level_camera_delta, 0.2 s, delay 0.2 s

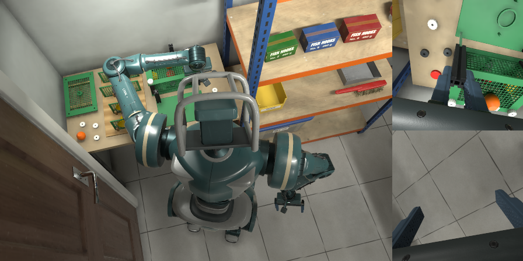R 382 1770 303, 19 92 -33, -96 24 12, 110. L -62 1233 781, -5 97 25, -98 0 -20, 19. Base. Camera 2205, -5 92 39, 100 5 0

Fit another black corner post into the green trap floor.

R500500500 L500510500500500500496 B500500500
